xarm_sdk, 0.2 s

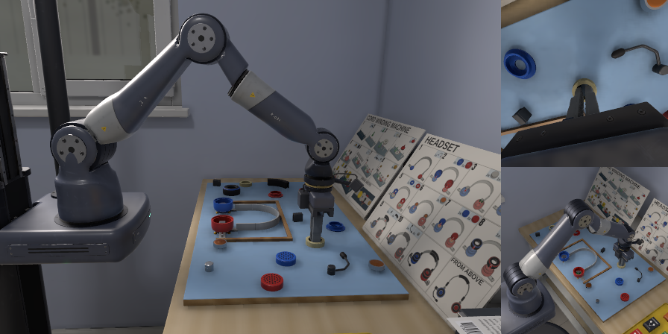R 597 -55 34, -1 0 -100, 0 -100 0, 7. Base. Camera 396 -834 409, 6 97 -25, 100 -6 1
arm.set_servo_cartesian([597.0, -55.3, 34.2, -179.8, 0.3, 0.0])
arm.set_gripper_position(57)
base.move(0.0, 0.0, 0.0)

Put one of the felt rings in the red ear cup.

arm.set_servo_cartesian([595.5, -55.1, 53.3, -179.8, 0.3, -0.1])
arm.set_gripper_position(85)
base.move(0.0, 0.1, 0.0)
